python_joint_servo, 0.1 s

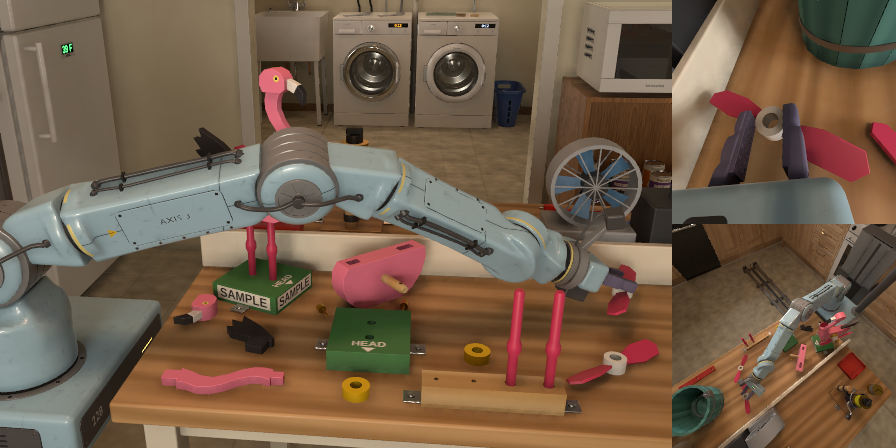R joints -4 70 19 51 24 -10 144, 912 178 60, 90 23 -37, 25 -97 0, 28. Torso joints 441. Base. Camera 596 -771 518, -11 92 -37, 99 11 -1
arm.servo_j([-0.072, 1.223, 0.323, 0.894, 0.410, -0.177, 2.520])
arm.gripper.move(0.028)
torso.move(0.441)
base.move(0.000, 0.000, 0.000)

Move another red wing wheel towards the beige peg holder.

arm.servo_j([0.020, 1.135, 0.435, 1.133, 0.388, -0.336, 2.547])
arm.gripper.move(0.016)
